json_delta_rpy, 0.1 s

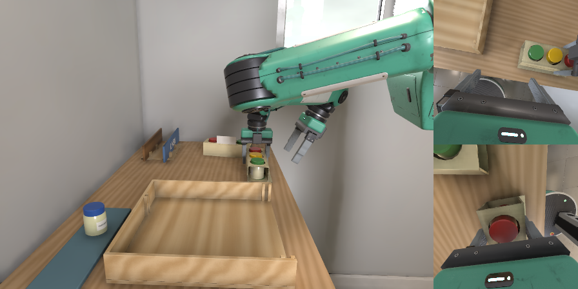R 519 -249 27, 0 -1 -100, -97 -24 0, 70. L 383 -85 119, 45 12 -89, 25 -97 -1, 110. Base. Camera 353 816 390, 27 -92 -27, -96 -29 1

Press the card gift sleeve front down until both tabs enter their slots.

{"right": {"grip": 0.59}}
